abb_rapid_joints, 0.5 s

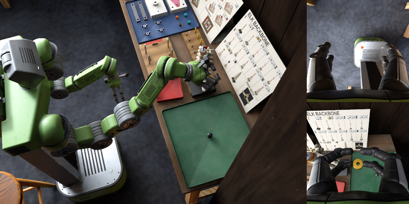R joints -5 57 52 39 35 -117 132, 761 -151 1147, 79 1 -61, 1 -100 0, 14, tips 18 -17 129, 18 13 128, -18 18 130, -18 -19 130. L joints -3 -63 95 84 113 156 -154, 342 184 715, 0 0 -100, 0 -100 0, 126, tips 18 74 147, 18 -74 147, -18 -74 147, -18 74 147. Torso joints 480. Base. Camera 401 -746 2196, 7 47 -88, 96 -28 -7
T_ROB_R: MoveAbsJ [-5.3,56.8,52.1,38.9,35.4,-116.9,131.9], vmax, fine, tool0;
T_ROB_R: g_MoveTo 13.5;
T_ROB_R: Set_thumb [18.4,-16.9,128.7];
T_ROB_R: Set_index [18.4,12.6,127.8];
T_ROB_R: Set_middle [-18.4,18.5,130.2];
T_ROB_R: Set_ring [-18.4,-18.6,130.5];
T_ROB_L: MoveAbsJ [-3.0,-62.7,94.8,83.8,112.9,156.2,-154.1], vmax, fine, tool0;
T_ROB_L: g_MoveTo 126.1;
T_ROB_L: Set_thumb [18.4,74.0,146.6];
T_ROB_L: Set_index [18.4,-74.1,146.5];
T_ROB_L: Set_middle [-18.4,-74.1,146.5];
T_ROB_L: Set_ring [-18.4,74.1,146.5];
Set_torso [480.4];
Set_base [0.0,0.0,0.0];

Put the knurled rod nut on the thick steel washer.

T_ROB_R: MoveAbsJ [-16.4,78.7,37.2,26.2,22.2,-109.4,135.3], vmax, fine, tool0;
T_ROB_R: g_MoveTo 13.3;
T_ROB_R: Set_thumb [18.4,-16.8,128.6];
T_ROB_R: Set_index [18.4,12.7,127.7];
T_ROB_R: Set_middle [-18.4,12.1,127.7];
T_ROB_R: Set_ring [-18.4,-11.6,127.4];
T_ROB_L: MoveAbsJ [-3.0,-62.8,94.9,83.8,112.9,156.2,-154.1], vmax, fine, tool0;
Set_base [0.0,0.1,0.0];
